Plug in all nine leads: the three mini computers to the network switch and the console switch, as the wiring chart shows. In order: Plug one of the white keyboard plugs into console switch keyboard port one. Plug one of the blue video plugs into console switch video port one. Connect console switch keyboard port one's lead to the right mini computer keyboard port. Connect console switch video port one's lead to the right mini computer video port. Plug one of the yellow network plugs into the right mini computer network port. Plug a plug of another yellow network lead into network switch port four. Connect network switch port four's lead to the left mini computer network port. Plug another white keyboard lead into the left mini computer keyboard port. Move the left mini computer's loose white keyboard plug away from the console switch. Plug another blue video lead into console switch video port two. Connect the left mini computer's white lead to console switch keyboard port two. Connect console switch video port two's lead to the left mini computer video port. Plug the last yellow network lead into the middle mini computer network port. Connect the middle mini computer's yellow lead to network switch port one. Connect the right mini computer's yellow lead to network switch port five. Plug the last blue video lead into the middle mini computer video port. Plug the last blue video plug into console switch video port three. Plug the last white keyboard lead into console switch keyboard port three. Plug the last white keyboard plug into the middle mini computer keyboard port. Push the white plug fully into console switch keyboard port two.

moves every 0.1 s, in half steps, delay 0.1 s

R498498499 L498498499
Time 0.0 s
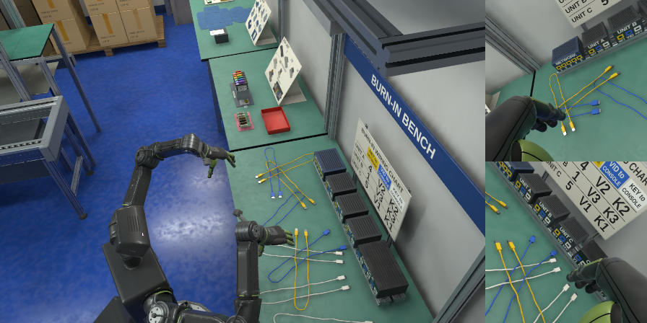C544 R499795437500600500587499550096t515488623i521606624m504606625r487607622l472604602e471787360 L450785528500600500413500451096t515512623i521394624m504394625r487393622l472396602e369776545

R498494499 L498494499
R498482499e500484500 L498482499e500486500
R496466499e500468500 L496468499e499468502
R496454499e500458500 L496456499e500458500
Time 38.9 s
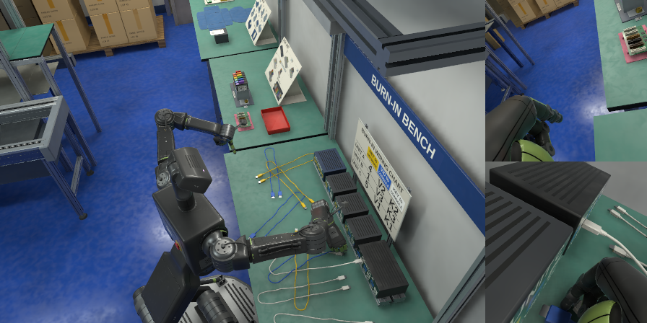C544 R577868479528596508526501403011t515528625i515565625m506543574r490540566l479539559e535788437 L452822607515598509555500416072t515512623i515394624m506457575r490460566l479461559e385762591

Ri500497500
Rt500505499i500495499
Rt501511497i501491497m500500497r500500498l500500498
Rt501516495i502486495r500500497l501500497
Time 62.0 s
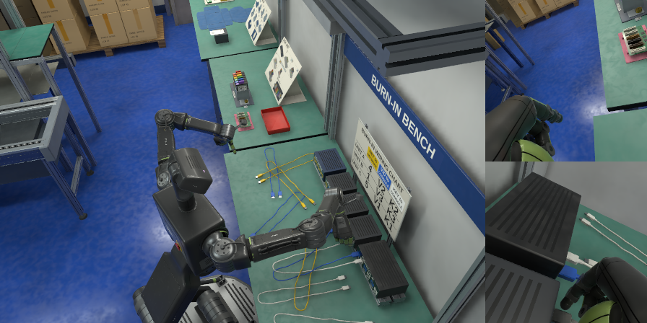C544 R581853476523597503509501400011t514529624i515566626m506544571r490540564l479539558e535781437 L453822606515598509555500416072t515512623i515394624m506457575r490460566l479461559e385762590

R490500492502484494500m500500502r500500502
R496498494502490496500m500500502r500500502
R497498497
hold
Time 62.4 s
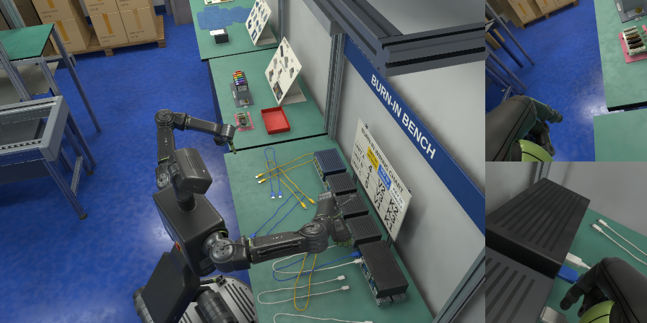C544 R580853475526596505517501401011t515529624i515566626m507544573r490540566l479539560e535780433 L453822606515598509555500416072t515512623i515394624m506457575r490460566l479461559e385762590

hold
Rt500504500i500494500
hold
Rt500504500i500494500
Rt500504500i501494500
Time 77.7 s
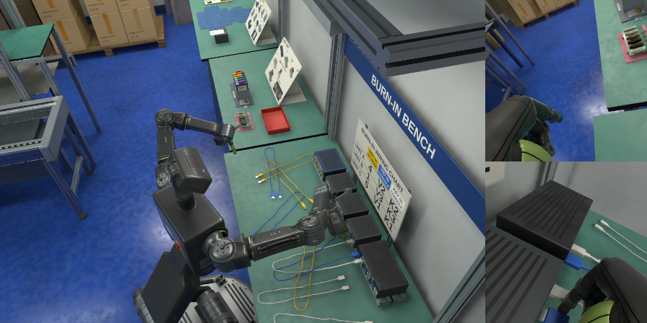C544 R579853484528596503519497402007t514529625i516559626m507545563r490543556l478542551e534781442 L452822606515598509555500416072t515512623i515394624m506457575r490460566l479461559e386762590

Rt506534486i507466482
R502498501t506534485i506465480
R506498502501502498500t506535485i507465480
R507498503501504498500
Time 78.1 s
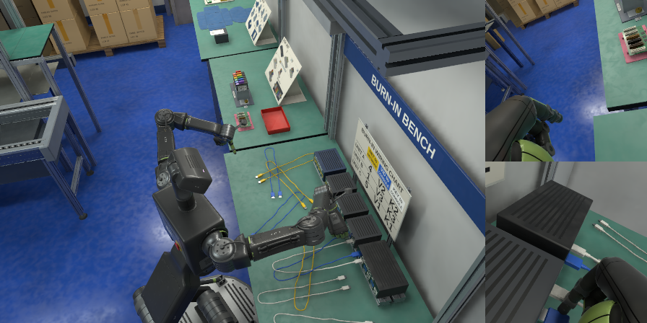C544 R579853484528596503519497402006t514530624i516558626m507545563r490543556l478542551e534782442 L452822606515598509555500416072t515512623i515394624m506457575r490460566l479461559e386762590

R509498504501504498500
R512498503502504496500
R514498503502504496500
R515498506502504496500
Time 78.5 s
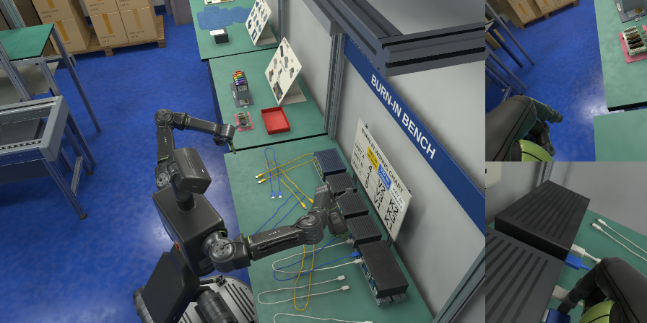C544 R580853484529596501515497401006t512531624i516559626m507545563r490543556l478542551e533783444 L452822606515598509555500416072t515512623i515394624m506457575r490460566l479461559e386762590

R513498505502504496500t510534485i508465481
R513498505502504496500
R513500505502504496500
R515500506503504497500
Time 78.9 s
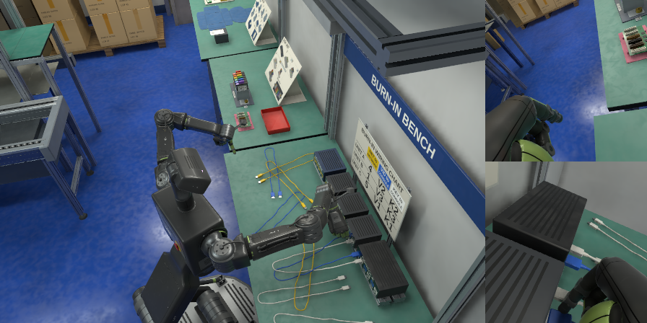C544 R580852484530595500512496401005t511532624i515560626m507545563r490543556l478542551e533783445 L452822606515598510555500416072t515512623i515394624m506457575r490460566l479461559e386762590

R515500506503502497500t512532486
Rt507534485
hold
hold
R507500499500492500500t504518495i504480493
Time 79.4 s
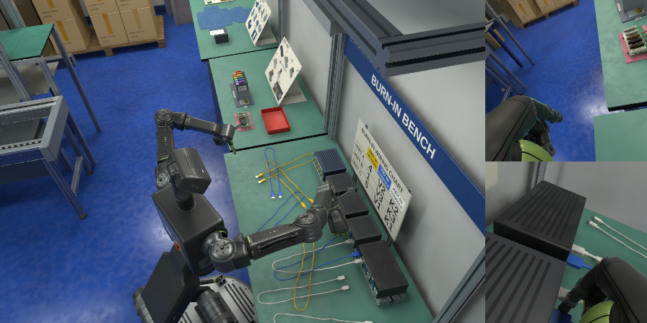C544 R581852485530595500510497401005t511532624i515560626m507545563r490543556l478542551e533784446 L452822606515598509555500416072t515512623i515394624m506457575r490460566l479461559e386762590

R503500497501486503500t501500500i500499500
R502500494501486503500t501498500i500502500
R501498492501488503500t500496499i499504499
R499498493499490502500t501493500i499509499m500500502r500499502l500499501
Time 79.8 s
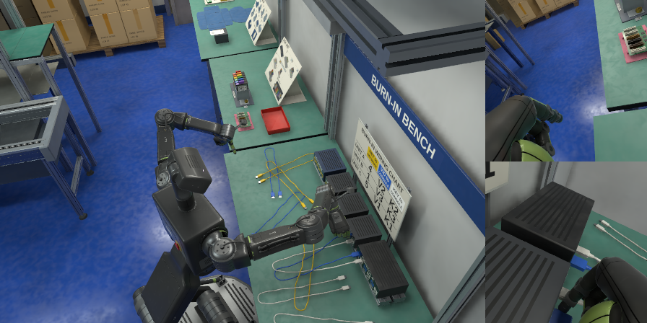C544 R581853485529596503518497402009t512529624i516562626m507545563r490543556l478542551e533782444 L453822607514599509555500416072t515512623i515394624m506457575r490460566l479461559e386762591

R496496494t502493500m500500504r500498505l500500503
R495490496500498500500t503496501i499507500m500499504r500499504l500499503
R492482492500498500500t502501500i499506500m499499507r501497504l501498506
R484468491500492500500m499500504r501498504
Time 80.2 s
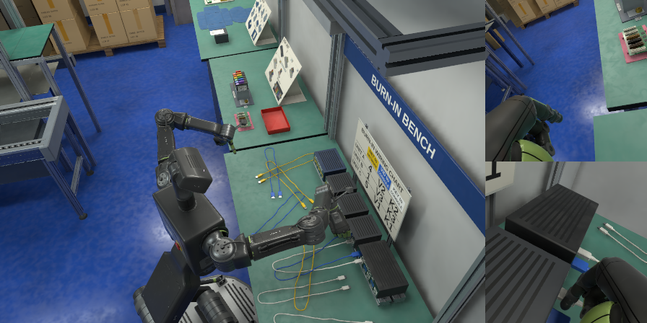C544 R580851484528596503522497403018t514523624i515568625m507544568r490541561l478540555e534780441 L452822607515598509555500416072t515512623i515394624m506457575r490460566l479461559e385762591

R475458492503480499500i500503500m500501504l500500503
R464458494503460499500i500499500m500500502r500500502l500500502
R450470495503444499500i500498500m500500502r499500502
R440492499503436499500i500497500m500500502r499501502
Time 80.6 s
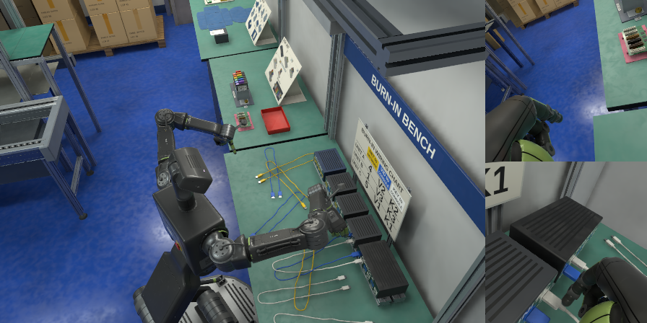C544 R574843483528596511543498410018t515525624i515571625m506544572r491540564l478540558e534774433 L453822606515598509555500416072t515512623i515394624m506457575r490460566l479461559e385762590

R438510505503434499500m500500502
R436518508504436500500e497492454
R435522510504436500500
R437522511504434500500
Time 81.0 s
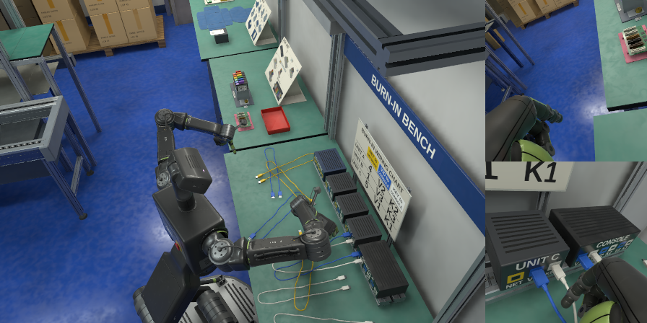C544 R559846486519595526584498446016t515525624i515568625m506544574r490540566l478540559e534770418 L453822606515598509555500416072t515512623i515394624m506457575r490460566l479461559e386762590

R442526509506434502500
R461536506506438502500e496538436
R480546501504444502500e495546438
R494540498504456502500e493542449
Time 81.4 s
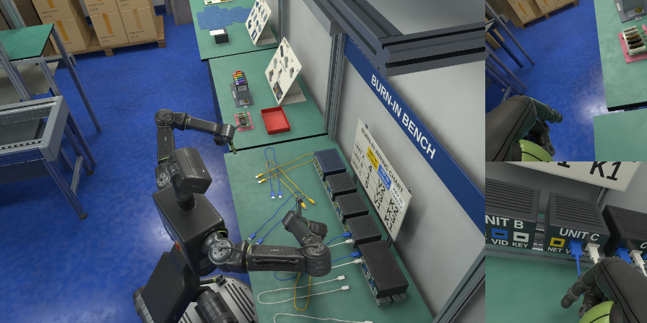C544 R549854488504594534599500489016t515525624i515568625m506544574r490540566l478540559e533777406 L452822606515598509555500416072t515512623i515394624m506457575r490460566l479461559e385762590

R501528498504472502500e494534463
R502514496502488501500e496522479
hold
hold
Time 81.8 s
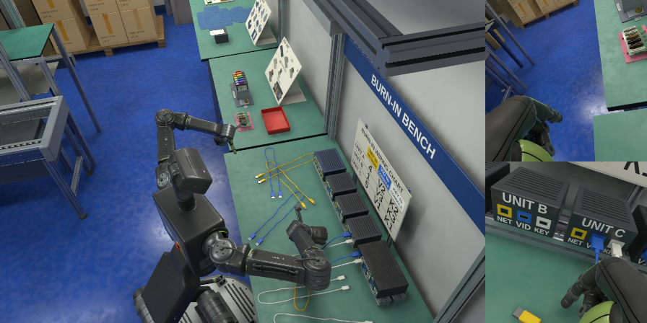C544 R549858488499593536600500502016t515525624i515568625m506544574r490540566l478540559e532782400 L453822606514598509555500416072t515512623i515394624m506457575r490460566l479461559e386762590

hold
R500502506496504498500t500499500i500501500
R499510517489510500500t501507499i501492499m500500499r500500499
R497520533480520501500t500502500i500499500m500500501r500500501
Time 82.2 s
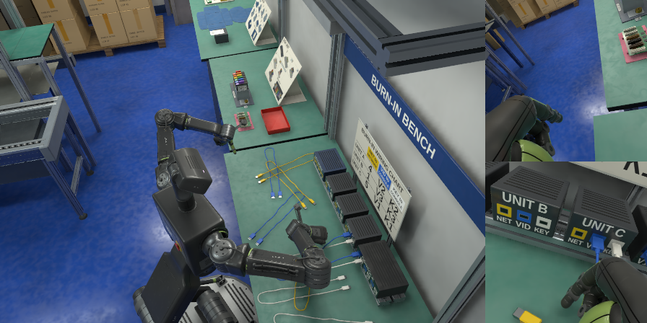C544 R549859489500594534600500500017t515525624i515569625m506544574r490540566l478540559e533782402 L453822606515598510555500416072t515512623i515394624m506457575r490460566l479461559e386762590

R496524542476526501500t501511498i501489497m500500499r500500499l501500499
R495524533480520501500t500498501i499503501m500500501r500500501l501500501
R496522516
R497520503498502499500
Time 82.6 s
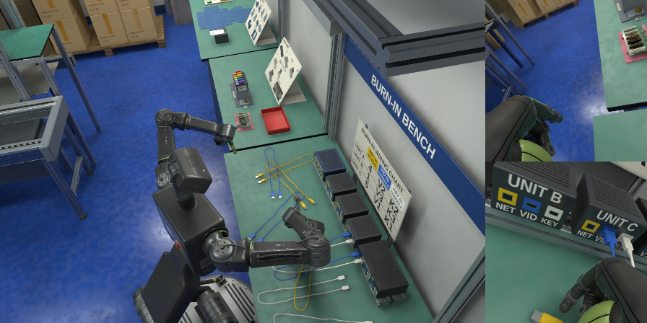C544 R549864496503598520599500486008t515530624i516564625m506544574r490540566l479539559e536783421 L453822607514599509555500416072t515512623i515394624m506457575r490460566l479461559e386762590

R499516497i500502500
R502510496
R499506497
R498502499
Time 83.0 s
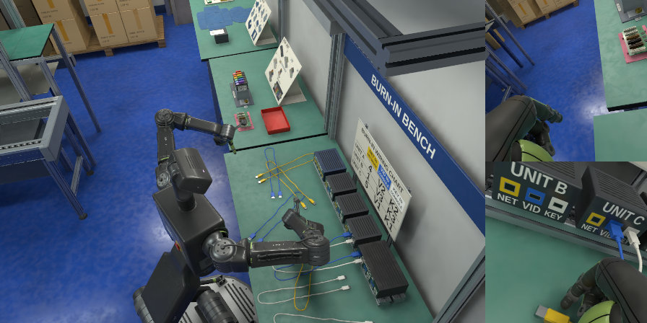C544 R549868496503598520599500485014t515527624i515567625m506544574r490540566l479539560e536785424 L453822606515598510555500416072t515512623i515394624m506457575r490460566l479461559e385762590

hold
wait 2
Rt500506500i500496500
hold
R500498496i500495500
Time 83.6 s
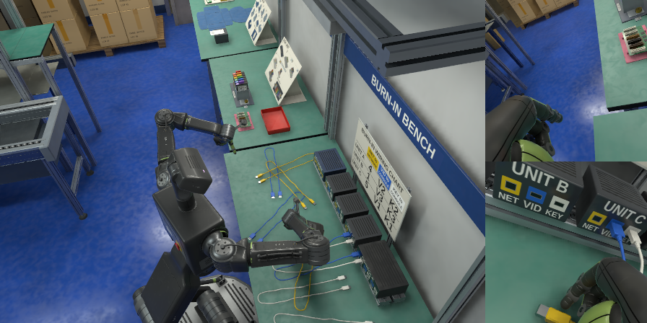C544 R549868496503598520599500485010t515529625i515565625m506544574r490540566l479539560e536785424 L453822606515598509555500416072t515512623i515394624m506457575r490460566l479461559e385762590

Rt500505500i500495500
Ri500495500
Rt500504500i501495500
Rt500503499i501497499
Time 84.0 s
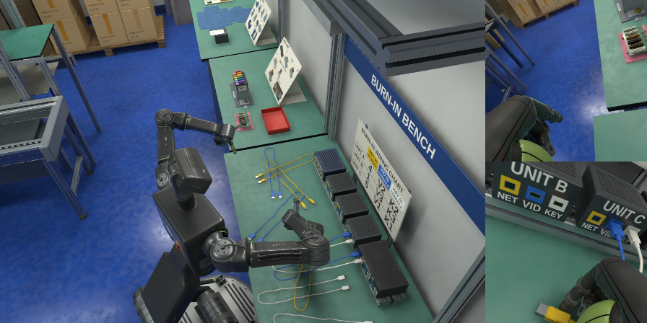C544 R549868496503598520599500485003t515534625i515561626m506544574r490540566l479539560e536785424 L453822606515598509555500416072t515512623i515394624m506457575r490460566l479461559e385762590

Rt500508497i501492497m500500498r500500498l500500498
Rt501513495i502488495m500500497r500500497
Rt501514495i502487495m500500497l500500497
Rm500500497r500500497
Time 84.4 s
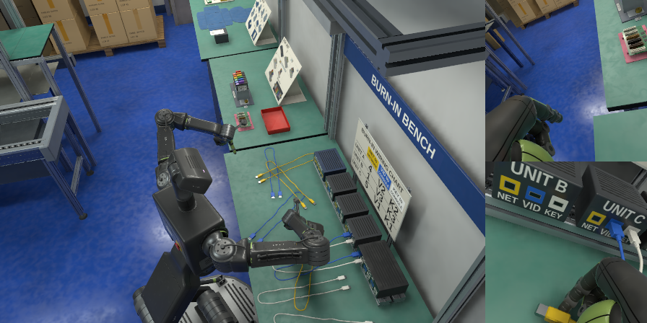C544 R549868496503598520599500485001t515535624i516559625m506544572r490540564l479540558e536785424 L453822606515598509555500416072t515512623i515394624m506457575r490460566l479461559e385762590

Ri502487496m500500497r500500497l501501498
Rm500500497r500500497l501501498
Rm500500497r500500497l501501498
R498496499t502516495i503484494m500500497l500500498
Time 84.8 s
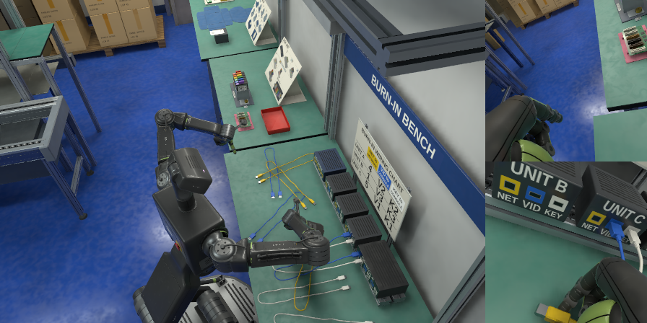C544 R549868496503598520599500485001t515535624i516559625m507544569r490540561l479540555e536785424 L453822606515598509555500416072t515512623i515394624m506457575r490460566l479461559e385762590

R498490499t502521492i503480491m500500497r500501497l500500498
R500480500500504500500i503479491m500500497l500500498
R499466497500514500500t503522491i504479491m500500497r500501498l500501498
R499454497503528499500r500501498l500501498
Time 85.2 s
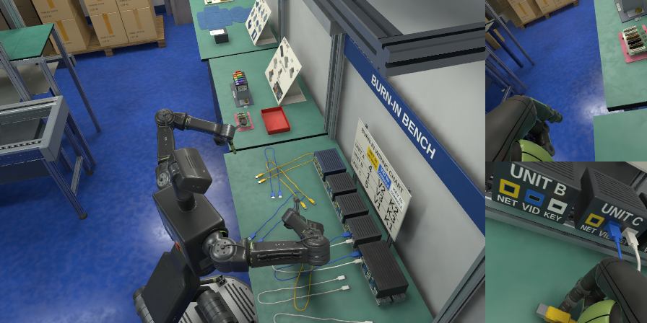C544 R549865496503598519598500483001t515536624i516559625m507544565r490541558l479541553e536783424 L453822606514598509555500416072t515512623i515394624m506457575r490460566l479461559e385762590

R499448497505548498500m500501498
R500448500506566496500i496478490r500501499e497482544
R505456498504572495500t507519493r499501499
R513462495504574495500t510519493i495478490
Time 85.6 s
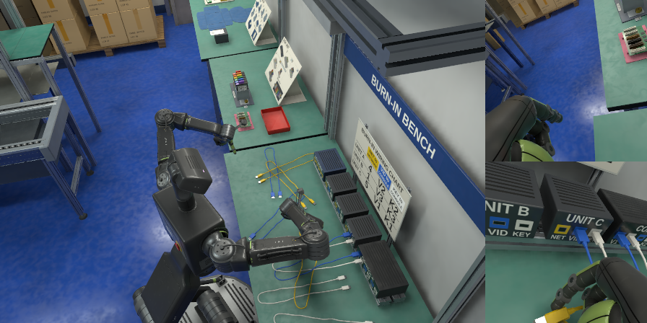C544 R549856496511597521588500452000t511539623i525557625m507545563r490542556l478542551e536781429 L453822606514598510555500416072t515512623i515394624m506457575r490460566l479461559e385762590

R525472486504576495500t512519493r500501499
R534482481504576495500e493492544
R540490482502574494500t510522491i504480491e488476549
R545494484501570492500t504523491e488488545
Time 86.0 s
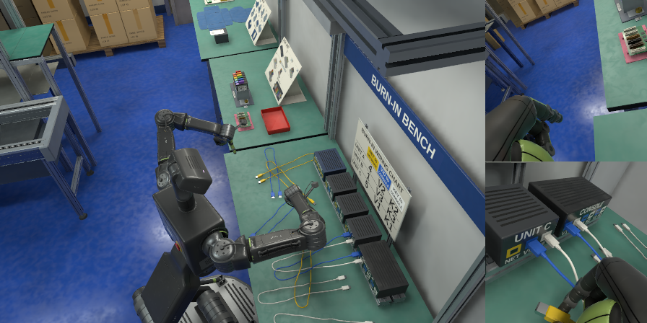C544 R556850493525596512543500410001t519535624i516558625m507545563r490543556l478542551e534778441 L453822606515598510555500416072t515512623i515394624m506457575r490460566l479461559e386762590

R546506489500546494500e493512534
R543516496501522498500t499522491
R531516498
R520512499
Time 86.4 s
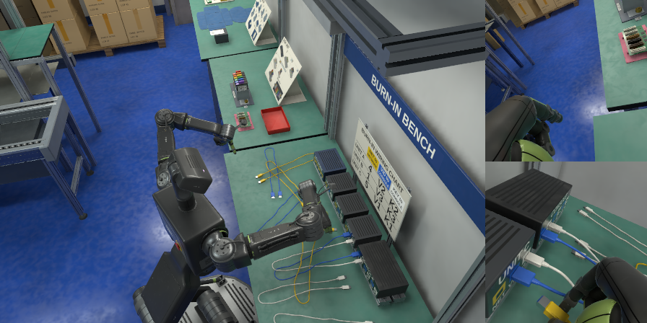C544 R565852491530595504514500401001t520537624i516559625m507545563r490543556l478542551e533781446 L453822607515598509555500416072t515512623i515394624m506457575r490460566l479461559e385762590

R509506499
Rt500520492i504478491
hold
hold
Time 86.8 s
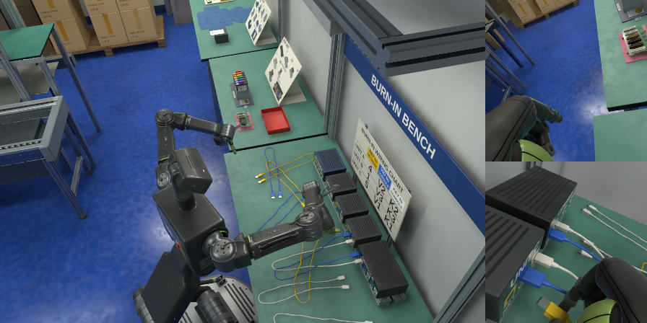C544 R567854491530595504514500401000t519537624i524559626m507545563r490543556l478542551e533782447 L453822606515598509555500416072t515512623i515394624m506457575r490460566l479461559e385762590

Ri493477489
Rt509520492i492478489
Rt512519492
Rt514522491i501479491
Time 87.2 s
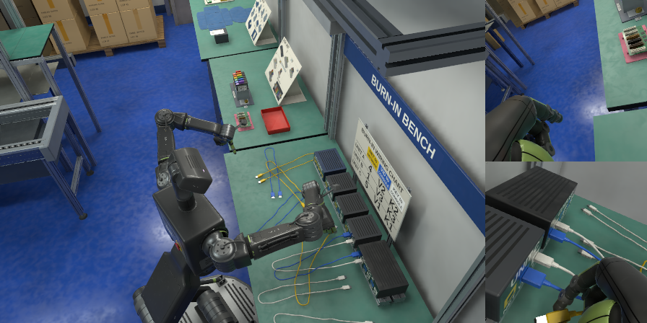C544 R567853491530595504514500401000t511537624i519558625m507545563r490543556l478542551e533782447 L453822606515598509555500416072t515512623i515394624m506457575r490460566l479461559e385762590

Rt508523490i503482492
hold
Rt499522491i504481492
R503498499500498500500t498520492i504479491
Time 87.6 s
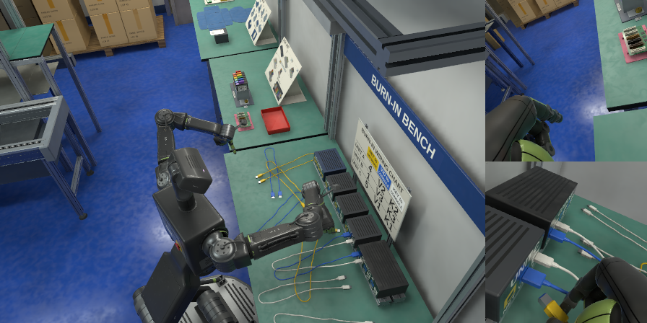C544 R567853491530595504514500401000t523537623i516559625m507545563r490543556l478542551e533782447 L453822606515598509555500416072t515512623i515394624m506457575r490460566l479461559e385762590

R505498498499494502500
R512498498498488504500
R520498499497482507500
R522498498495478507500t498520493
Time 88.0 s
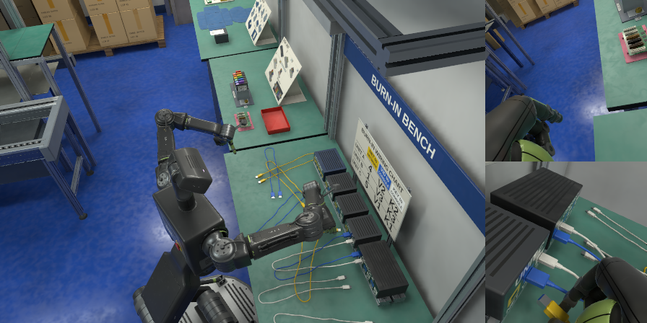C544 R568853492529596505519499402000t521537624i516559625m507545563r490543556l478542551e533782446 L453822606515598509555500416072t515512623i515394624m506457575r490460566l479461559e385762590

R522498500495478507500
R517498501495482507500
R513496499498488504500
R505498498499494502500
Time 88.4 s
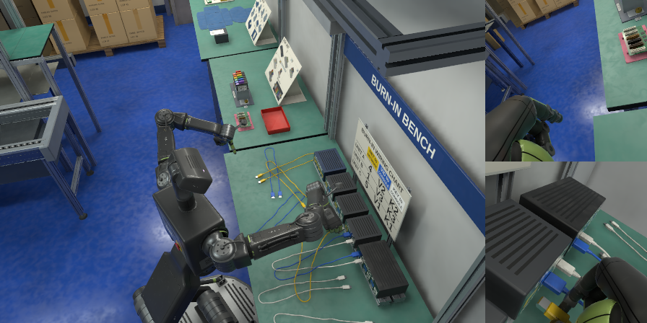C544 R573854492523597505534497406001t519536624i516559625m507545563r490543556l478542551e533781446 L453822606515598509555500416072t515512623i515394624m506457575r490460566l479461559e385762590

hold
R499498497
hold
hold
R499498497500496500500t500521491
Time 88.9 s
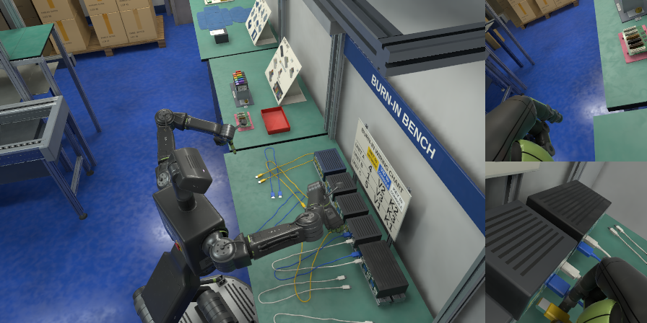C544 R574853492522597505537497407001t518536624i516559625m507545563r490543556l478542551e533781446 L453822606515598509555500416072t515512623i515394624m506457575r490460566l479461559e385762590

R501498498500492500500
R503498499500490500500
R503498499500488500500
R505498498500490500500
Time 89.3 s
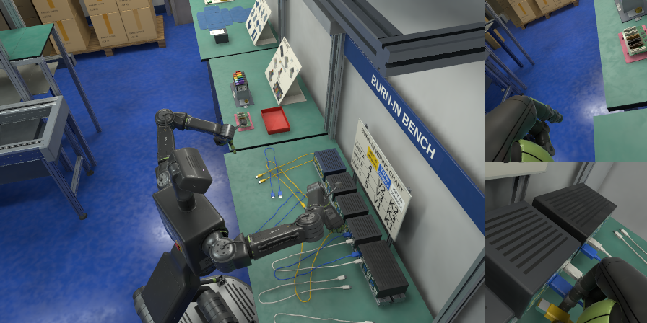C544 R574853493521598506543497410001t517536624i516559625m507545563r490543556l478542551e533780444 L453822606515598509555500416072t515512623i515394624m506457575r490460566l479461559e385762590

R507498499
R509498499
R509498499
R507498499
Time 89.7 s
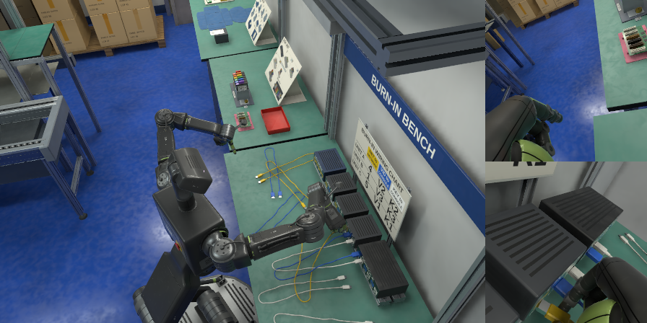C544 R576853493521598507545496411001t516536624i516559625m507545563r490543556l478542551e533781444 L452822606515598509555500416072t515512623i515394624m506457575r490460566l479461559e385762590

R506498500
hold
hold
R502498501
